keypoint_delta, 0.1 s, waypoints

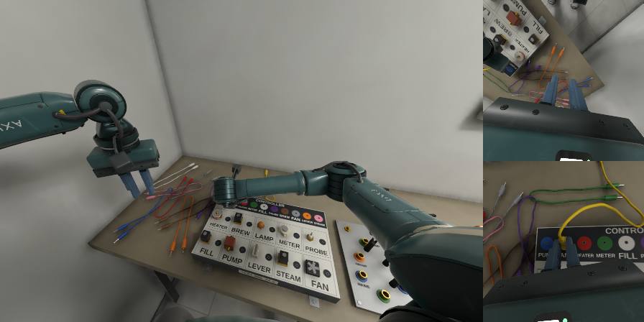R -30 473 441, 7 78 62, 100 -2 -8, 11. L -238 279 282, 0 100 0, -94 0 -34, 22. Base. Head -20 34. Camera 536, 0 56 83, 100 0 0

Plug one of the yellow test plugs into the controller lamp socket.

R501508501509501497487501499 L500500501501501499501500499 B499500500 E496499
